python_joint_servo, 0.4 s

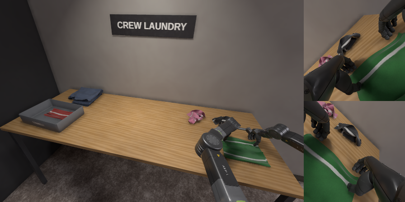R joints 101 11 -90 49 -112 56 -145, 751 -59 15, 3 1 -100, 99 17 3, 44, tips 15 18 124, 21 76 125, 4 77 126, -13 77 122, -28 79 109. L joints 107 20 -104 57 76 -50 40, 745 126 15, 3 0 -100, -99 11 -3, 43, tips 15 -18 124, 21 -76 125, 4 -76 125, -13 -77 122, -28 -78 110. Torso joints 156. Base. Camera -111 460 733, 84 21 -50, 25 -97 2
right.servo_j([1.754, 0.188, -1.574, 0.858, -1.952, 0.972, -2.522])
right.gripper.move(0.044)
right.move_thumb(0.015, 0.018, 0.124)
right.move_index(0.021, 0.076, 0.125)
right.move_middle(0.004, 0.077, 0.126)
right.move_ring(-0.013, 0.077, 0.122)
right.move_little(-0.028, 0.079, 0.109)
left.servo_j([1.862, 0.345, -1.809, 1.004, 1.333, -0.881, 0.699])
left.gripper.move(0.043)
left.move_thumb(0.015, -0.018, 0.124)
left.move_index(0.021, -0.076, 0.125)
left.move_middle(0.004, -0.076, 0.125)
left.move_ring(-0.013, -0.077, 0.122)
left.move_little(-0.028, -0.078, 0.110)
torso.move(0.156)
base.move(0.000, 0.000, 0.000)

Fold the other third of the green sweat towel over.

right.servo_j([1.752, 0.203, -1.581, 0.892, -1.966, 0.972, -2.498])
right.gripper.move(0.034)
right.move_thumb(0.015, 0.026, 0.123)
right.move_index(0.021, 0.071, 0.125)
right.move_middle(0.004, 0.073, 0.125)
right.move_ring(-0.013, 0.069, 0.121)
right.move_little(-0.028, 0.071, 0.109)
left.servo_j([1.863, 0.358, -1.814, 1.033, 1.317, -0.879, 0.722])
left.gripper.move(0.015)
left.move_thumb(0.017, -0.039, 0.120)
left.move_index(0.021, -0.064, 0.123)
left.move_middle(0.004, -0.069, 0.124)
left.move_ring(-0.013, -0.069, 0.122)
left.move_little(-0.028, -0.072, 0.110)
